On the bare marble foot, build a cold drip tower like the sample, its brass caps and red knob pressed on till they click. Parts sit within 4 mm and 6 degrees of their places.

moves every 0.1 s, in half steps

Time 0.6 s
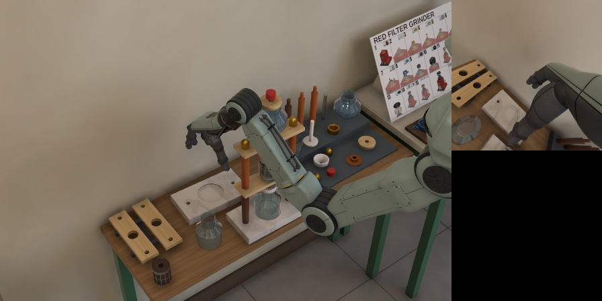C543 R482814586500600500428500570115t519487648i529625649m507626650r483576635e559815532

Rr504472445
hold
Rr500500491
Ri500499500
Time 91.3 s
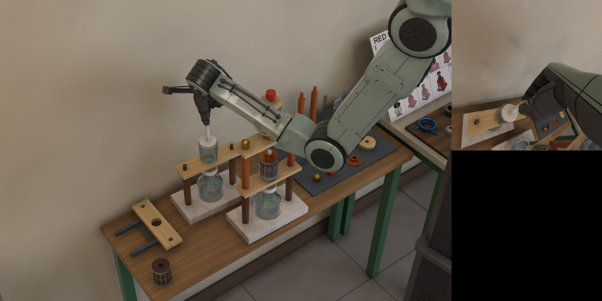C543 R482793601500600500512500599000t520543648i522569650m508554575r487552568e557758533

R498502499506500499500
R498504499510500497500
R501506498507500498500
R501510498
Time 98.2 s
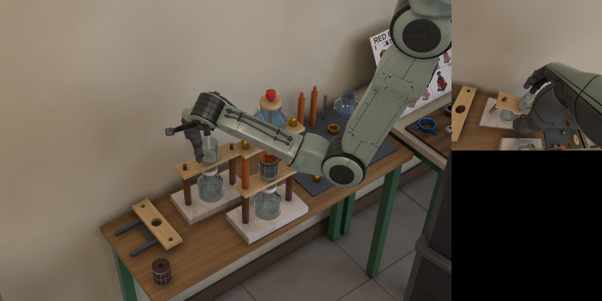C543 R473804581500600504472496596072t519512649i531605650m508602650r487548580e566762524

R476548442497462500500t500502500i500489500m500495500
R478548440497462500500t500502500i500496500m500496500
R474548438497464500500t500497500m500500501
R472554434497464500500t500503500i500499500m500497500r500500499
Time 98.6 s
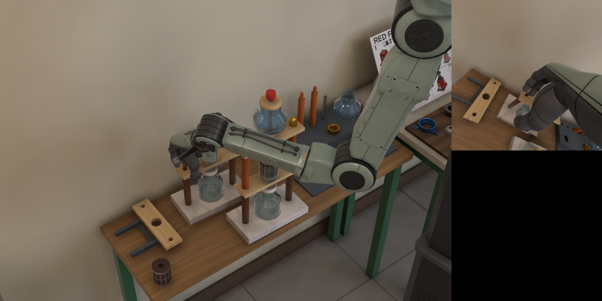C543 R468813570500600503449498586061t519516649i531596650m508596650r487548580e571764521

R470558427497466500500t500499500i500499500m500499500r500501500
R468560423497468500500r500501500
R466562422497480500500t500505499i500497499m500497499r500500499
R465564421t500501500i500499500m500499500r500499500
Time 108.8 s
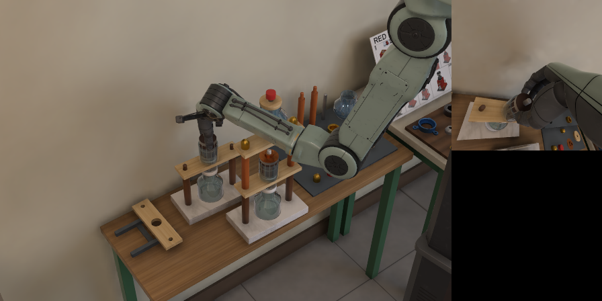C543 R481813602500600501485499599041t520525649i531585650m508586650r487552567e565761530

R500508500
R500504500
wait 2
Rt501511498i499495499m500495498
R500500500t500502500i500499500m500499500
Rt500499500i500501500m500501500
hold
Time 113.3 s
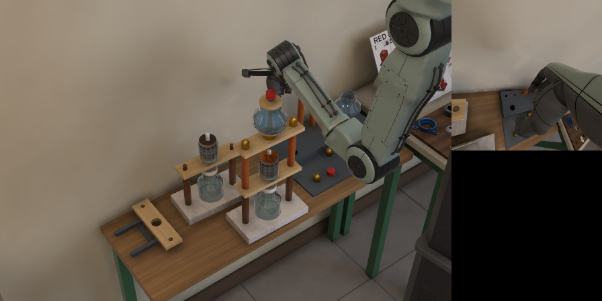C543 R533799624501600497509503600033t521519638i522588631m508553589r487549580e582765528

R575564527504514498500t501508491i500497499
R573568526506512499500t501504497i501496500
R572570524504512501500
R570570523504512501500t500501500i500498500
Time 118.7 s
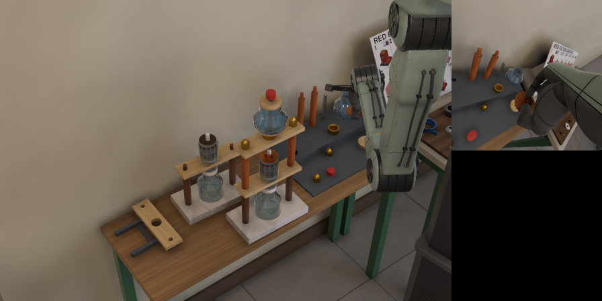C543 R591818639502600505525494597009t522536628i524574630m508554576r486551567e591766519

R427430477
R416442471
R409454468
R405462470
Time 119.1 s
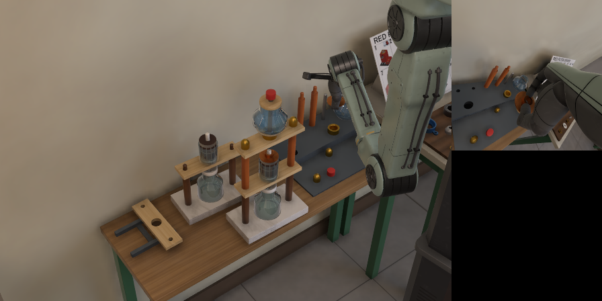C543 R573805633502600505525494597009t522536629i524574630m508554576r486551567e591766517

R403466469
R403466469
R401466468
R401466468
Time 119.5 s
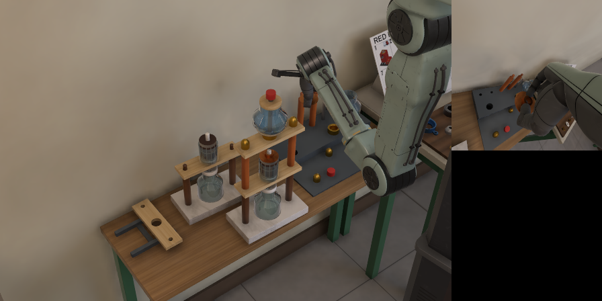C543 R552797625502600505525494597009t522536629i524574630m508554576r486551567e589766520

R400466469
R400466469
R401466468
R401466468
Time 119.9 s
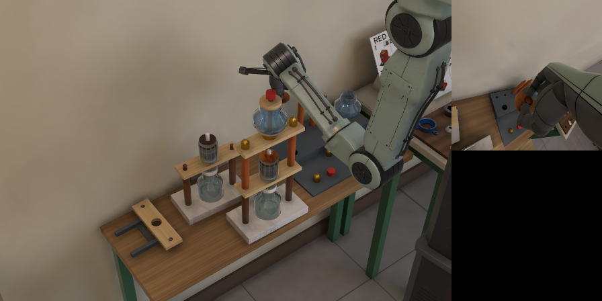C543 R531789618502600505525494597009t522536629i524574630m508554576r486551567e582765526

R401464468
R401464468
R401466468
R401468468
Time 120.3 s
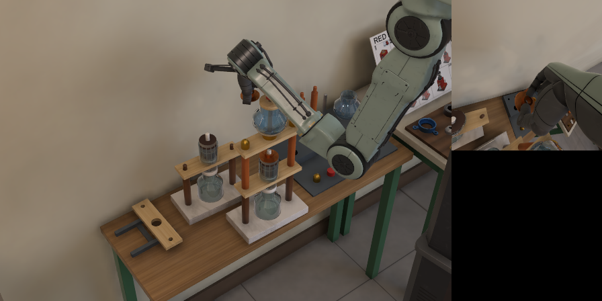C543 R510782611502600505525494597009t522536629i524574630m508554576r486551567e569762532

R401480468
R403496466
R413528469
R430560477
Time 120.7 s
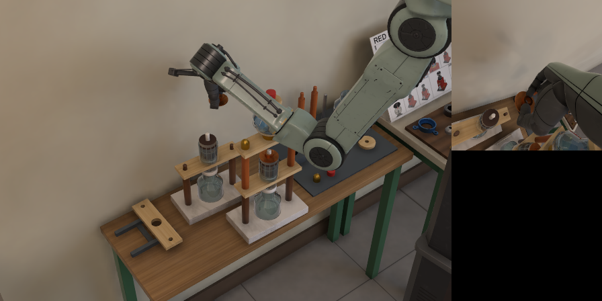C543 R488782603503600505525495597009t522536629i524574630m508554576r486551567e555758534

R455584486
R478598493
R494590498
R500572500
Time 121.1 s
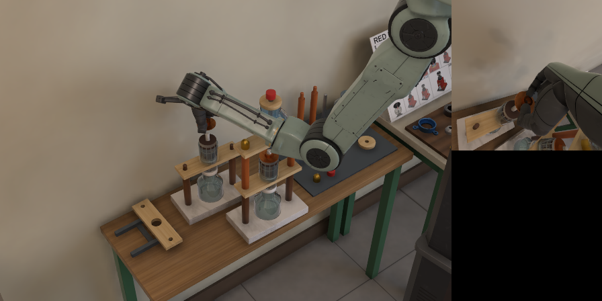C543 R481801601503600505525495597009t522536629i524574630m508554576r486551567e554757532

R503544500
R503516500
Rt500505498i501495498m500500499
R500498500499500502500t500503498i501497499
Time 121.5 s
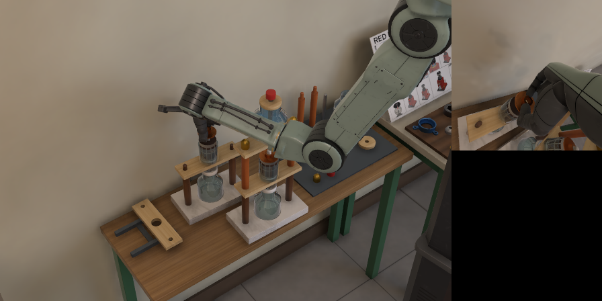C543 R482807601502600505525495597009t522536629i524574630m508554576r486551567e555758532

Rt500502499m500500501r501500501
Ri500497499m500500503r501499503
R500500503m500499504
R501502506r500499503
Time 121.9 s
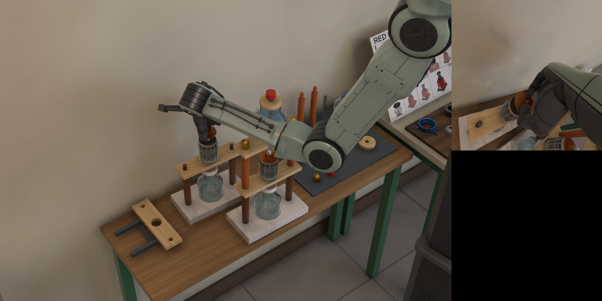C543 R482807601501600504525496597009t522536628i524575631m508553578r487550570e555758532

R501506506
R500510503
R502510501
R500510500
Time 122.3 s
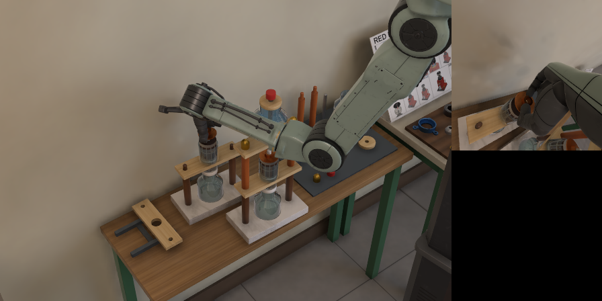C543 R482809602501600504525496597008t522536629i524575631m508553580r487550571e555758532

R500510500m500500501
R500510500i501496498
R500510500t500503498i501495498m500501499r500501499
R500510500t500504498m500501497r500501498
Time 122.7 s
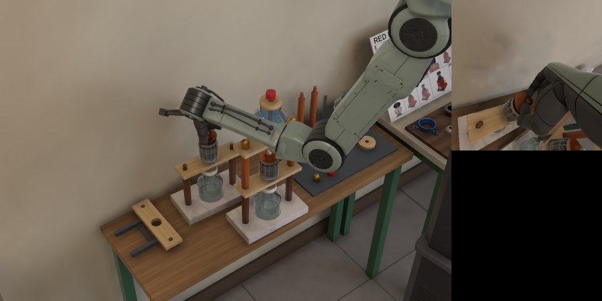C543 R482811602502600504525496597009t522536628i524574631m508553580r487550571e555758532

R500510500i501494498r500501497
R501510498t500505498m500500497
R501510498i501494497r500501498
R500510500
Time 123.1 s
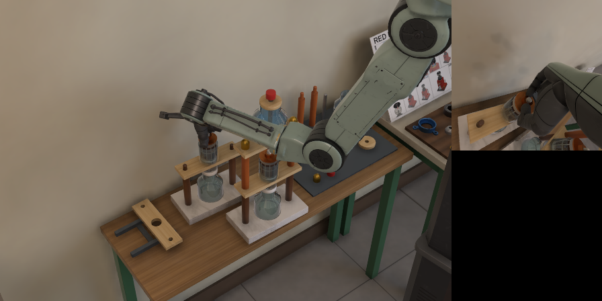C543 R482814602502600504525496597008t522536628i524574631m508554576r487551568e556758532

Rt501505498
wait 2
Rt500502499i500497499
R500500500t499500500i500499500
Rt500499500i500501500
hold
Rt500499500i500501500
Rt500498500i500501500
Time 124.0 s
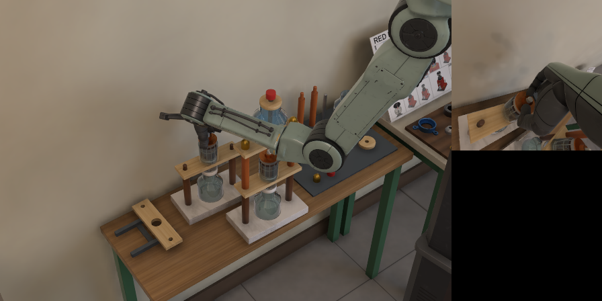C543 R482814602501600504525496597011t521535628i524576631m508554576r487552568e556758532

Rt500494502i499505500m500500501r500500501
R500498500t501492501i499509500m500499506r500498505
R500494500t501492500i499509499m500500507r500497508
R500488500t501494499i500504499m500500507r500497508
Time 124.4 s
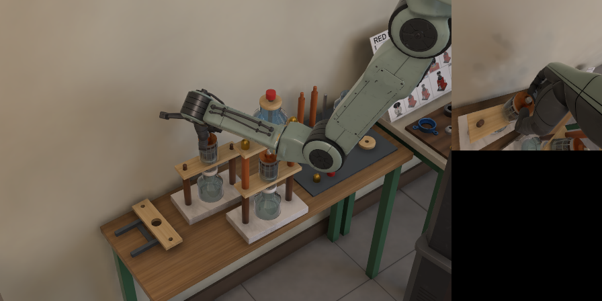C543 R482813602501600504525496597023t522526629i523585630m508553582r487549574e556758532

R500470500t500500499i500499500m500500507r500499506
R500456500t500504500m500499506r500500504
R500468500
Rm500500502
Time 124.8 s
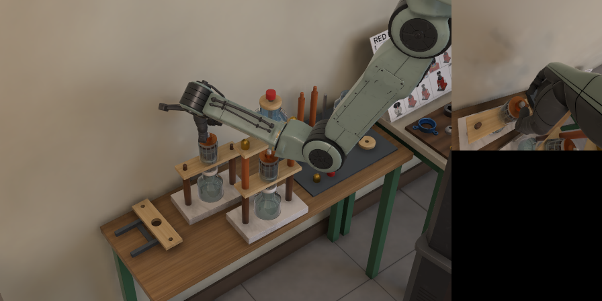C543 R482807602501600504525496597019t522529629i523583630m508552589r487549579e555758532

hold
hold
hold
Rt500497504i500505507m500500505
Rt500486515i501518517m499506526
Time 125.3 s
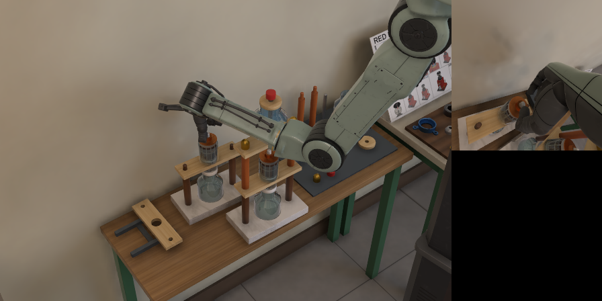C543 R482807602501600504525496597019t522530629i523583631m508552590r487549579e555758533

Rt500472520i503532518m498533551
Rt498464514i504531511m500563552
Rt499473504i507522502m500560531
Rt498486499i506510499m503542508
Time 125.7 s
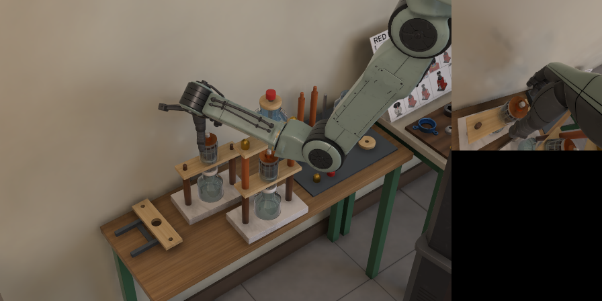C543 R482807602501600504525496597103t521493649i527622650m507608650r487549579e555758533

Rt499494499m502518500
Rm501508500
hold
R500494500t499505501i500499500m500498500
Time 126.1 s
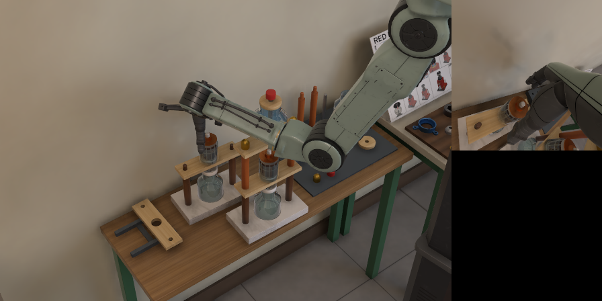C543 R482807602501600504525496597115t520487648i531624650m508625650r487549579e555758533

R500468500t499509501i500495500m500494500
R500440500t500511501i500493500m500491500
R502416501t500511500i500493499m500489500
R508404503500502500500t500511500m500489500
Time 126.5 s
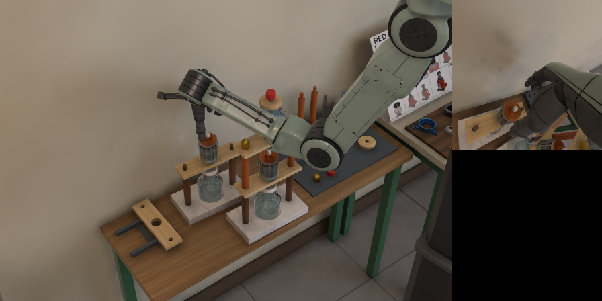C543 R482798602501600504525495597100t520498649i530615652m508618650r487549579e554757533

R528412516t500510500i500494499m500489500
R551432532498502499500t500510500i500493500m500489500
R573466543498504499500t500511500i500490500m500489500
R585498550498504499500t500510500i500490500m500489500
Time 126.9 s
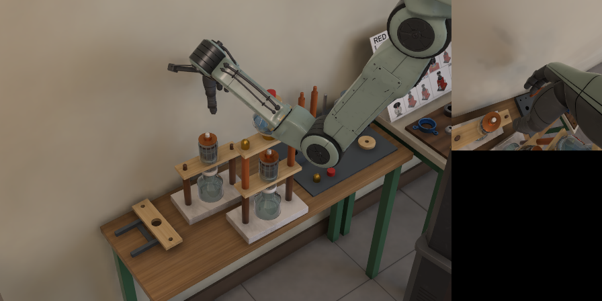C543 R492780608501600504527496596072t520512649i530605650m508602650r487549579e556758536

R590518553t500509500i500489500m500489500
R588522552500504500500t500509500i500490500m500489500
R587522551t500508500i500489500m500489500
R586522555500502500500t500509500i500489500m500489500
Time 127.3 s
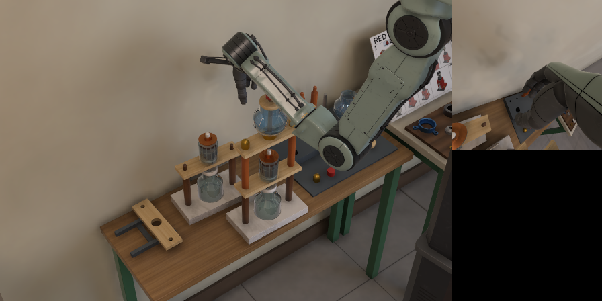C543 R512784620501600503529497596047t520524649i530592650m508588650r487549579e567761536

R584522559500504500500t500508500i500489500m500495500
R581522562500504500500t500503500i500494500m500496500
R578522566500504500500t500503500i500496500
R574522568t500503499i500498499m500496499
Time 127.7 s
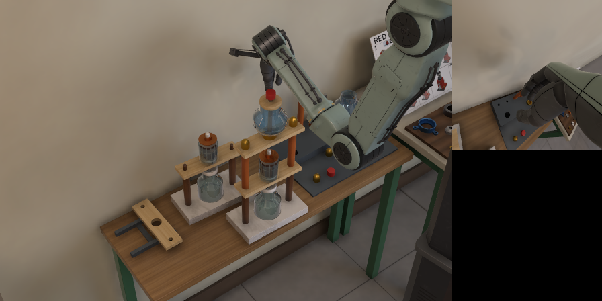C543 R530789634500600502531499595032t520530649i530581650m508581650r487549579e574762538

R568522572501502498500t500501500i500499500m500499500
R568522576501504498500t500501500
R562520580500504500500
R560520583
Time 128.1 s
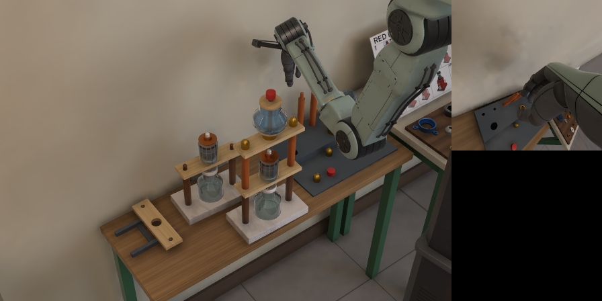C543 R545794650500600500533499594029t520532649i530581650m508580650r487549579e576760546

R559522585503504500500
R557524584
R554530581500502500500
R550542576500502500500
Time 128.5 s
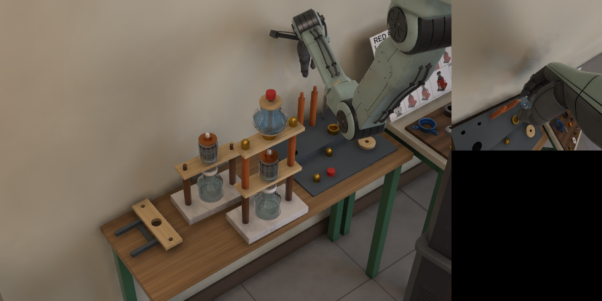C543 R558800669500600500535500594029t520532649i530581650m508580650r487549579e578756558

R541562561
R527578543503502500500
R513572525
R504556508503502500500
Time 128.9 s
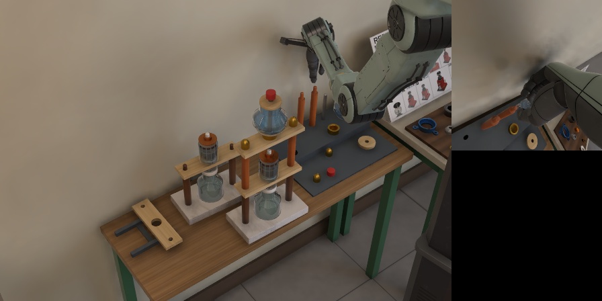C543 R565815679500600500536500593029t520532649i530581650m508580650r487549579e579752566

R499530502
R496510499
hold
hold
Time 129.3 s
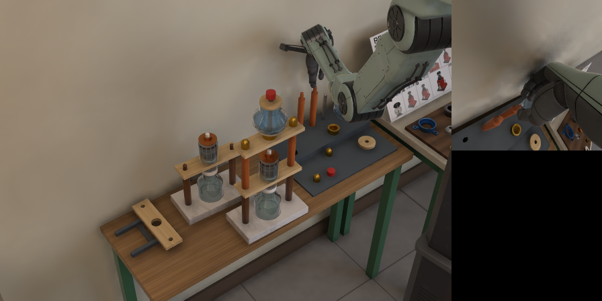C543 R565819679500600501537499593029t520532649i530581650m508580650r487549579e579752566

R500506497
R500516497
R501536498
R500554500
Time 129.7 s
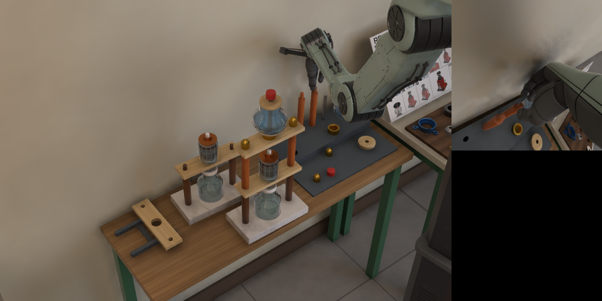C543 R565823679500600501537499593029t520532649i530581650m508580650r487549579e579751567

R500558500
R500550500
R500528500
hold
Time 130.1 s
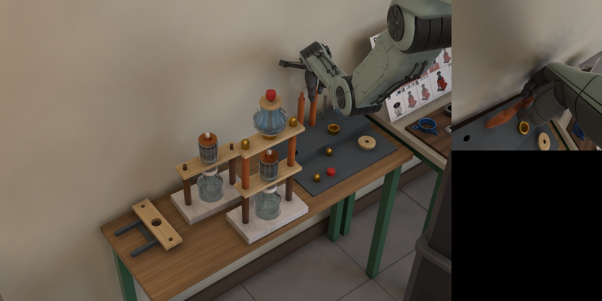C543 R565834679500600500537500593029t520532649i530581650m508580650r487549579e578750570

hold
hold
R500500500499500502500
Rt500504500i500495500m500496500
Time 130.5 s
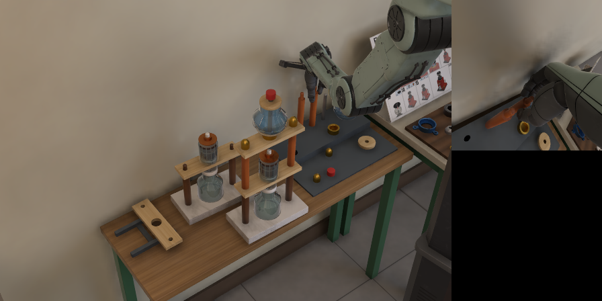C543 R565834679500600500537500593029t520532649i530581650m508580650r487549579e578750570

R500500500t500505500i500494500m500495500
Rt500505500i500494500m500494500
Rt500505500i500494500m500494500
Rt500504500i500494500m500494500
